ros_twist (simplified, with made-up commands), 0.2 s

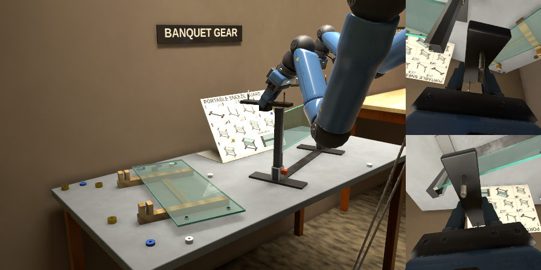R 713 -420 330, 25 5 -97, -18 98 1, 38. L 557 31 319, 54 15 -82, -27 96 0, 38. Base. Camera -326 948 532, 78 -57 -25, -59 -80 -2

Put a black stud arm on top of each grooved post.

right_twist: {linear: {x: -0.015, y: -0.217, z: 0.005}, angular: {x: 0.05, y: -0.19, z: 0.24}}
right_gripper: {position: 0.000}
left_twist: {linear: {x: 0.017, y: -0.207, z: 0.037}, angular: {x: 0.02, y: -0.01, z: 0.03}}
left_gripper: {position: 0.028}
cmd_vel: {linear: {x: 0.000, y: 0.000}, angular: {z: 0.00}}
